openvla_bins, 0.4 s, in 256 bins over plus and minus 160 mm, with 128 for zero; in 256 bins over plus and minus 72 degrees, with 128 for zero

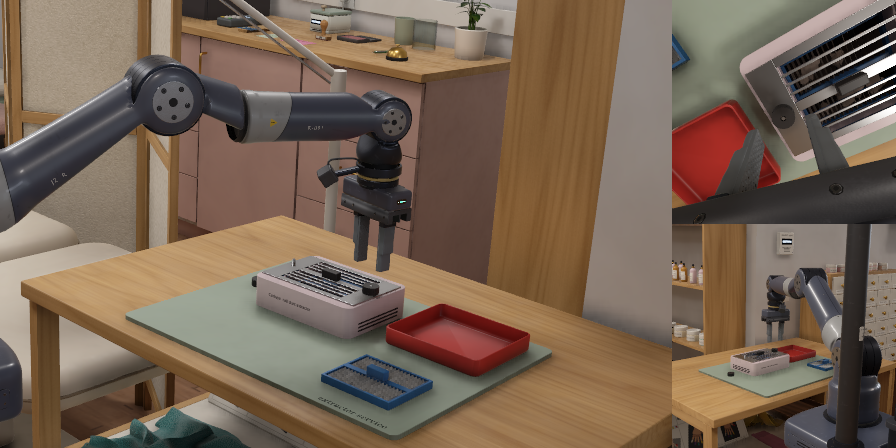R 55 53 1729, -6 95 31, -62 -28 73, 42. Camera 688, 6 -95 -30

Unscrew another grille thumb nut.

129 129 127 128 131 128 98
